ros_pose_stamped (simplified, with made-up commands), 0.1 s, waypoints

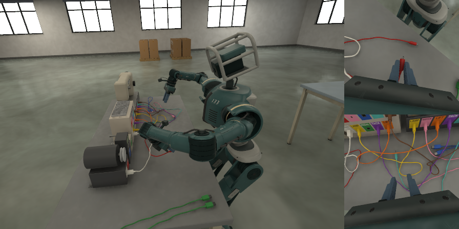R 356 -371 171, 38 6 -92, 17 -99 0, 29. L 362 129 96, -54 -31 -78, -50 87 0, 12. Base. Camera 425 879 672, -9 -89 -45, -99 11 -3
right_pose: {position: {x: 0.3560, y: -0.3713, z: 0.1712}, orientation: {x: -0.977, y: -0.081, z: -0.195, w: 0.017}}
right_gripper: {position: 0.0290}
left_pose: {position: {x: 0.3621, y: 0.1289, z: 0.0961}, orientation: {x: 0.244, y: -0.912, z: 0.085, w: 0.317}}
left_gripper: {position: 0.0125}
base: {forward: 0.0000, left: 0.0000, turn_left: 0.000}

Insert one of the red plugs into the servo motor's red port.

right_pose: {position: {x: 0.3560, y: -0.3718, z: 0.1711}, orientation: {x: -0.977, y: -0.081, z: -0.195, w: 0.017}}
left_pose: {position: {x: 0.3882, y: 0.1360, z: 0.0979}, orientation: {x: 0.475, y: -0.817, z: 0.164, w: 0.282}}
left_gripper: {position: 0.0005}
base: {forward: 0.0005, left: 0.0000, turn_left: 0.000}
